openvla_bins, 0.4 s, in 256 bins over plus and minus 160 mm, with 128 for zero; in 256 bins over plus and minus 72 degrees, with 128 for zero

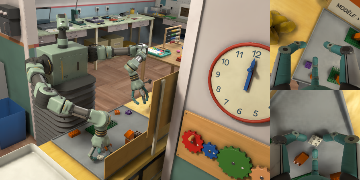R -183 352 1329, -8 90 43, -97 -18 19, 47, tips 0 -32 132, 27 16 132, -28 16 132. L 52 74 1669, 32 93 16, 24 9 -97, 56, tips 0 36 146, 31 -18 146, -31 -18 147. Base. Camera 1723, 8 -90 -44

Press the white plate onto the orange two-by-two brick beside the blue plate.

128 131 130 128 128 128 86 128 128 128 128 128 128 128 128 128 128 128 128 128 128 128 100 128 128 128 128 128 128 128 128 128 128 128 128
